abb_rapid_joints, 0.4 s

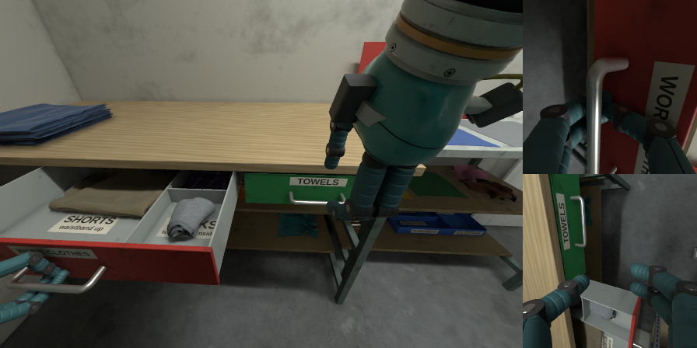R joints 118 49 -115 134 58 -59 -62, 388 -97 920, 42 3 -91, -91 -2 -42, 46, tips 0 -32 145, 12 31 146, -12 31 146. L joints 0 69 -41 112 -22 -33 -89, 386 381 719, 78 -4 -62, 62 -3 78, 0, tips 0 -2 141, 12 -6 145, -12 -7 146. Torso joints 480. Base. Head 0 33. Camera 196 0 1055, 84 0 -54, 0 -100 0
T_ROB_R: MoveAbsJ [117.6,48.6,-115.4,133.8,58.4,-58.9,-61.8], vmax, fine, tool0;
T_ROB_R: g_MoveTo 45.8;
T_ROB_R: Set_thumb [0.0,-31.8,145.4];
T_ROB_R: Set_index [11.5,30.9,146.4];
T_ROB_R: Set_middle [-11.5,31.1,146.2];
T_ROB_L: MoveAbsJ [0.4,68.8,-41.0,112.1,-21.9,-32.9,-89.4], vmax, fine, tool0;
T_ROB_L: g_MoveTo 0.0;
T_ROB_L: Set_thumb [0.0,-1.5,141.2];
T_ROB_L: Set_index [11.5,-6.3,145.5];
T_ROB_L: Set_middle [-11.5,-6.5,145.6];
Set_torso [480.2];
Set_base [0.0,0.0,0.0];
Set_head [0.0,33.0];

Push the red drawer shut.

T_ROB_R: MoveAbsJ [117.4,48.5,-115.5,133.3,58.6,-58.7,-62.1], vmax, fine, tool0;
T_ROB_R: Set_thumb [0.0,-32.3,145.3];
T_ROB_R: Set_index [11.5,30.6,146.3];
T_ROB_R: Set_middle [-11.5,31.6,146.1];
T_ROB_L: MoveAbsJ [4.0,68.1,-42.2,109.7,-19.7,-32.6,-90.6], vmax, fine, tool0;
T_ROB_L: Set_thumb [0.0,1.5,142.7];
T_ROB_L: Set_index [11.5,-3.4,145.4];
T_ROB_L: Set_middle [-11.5,-2.9,144.6];
Set_base [-0.1,0.0,0.0];
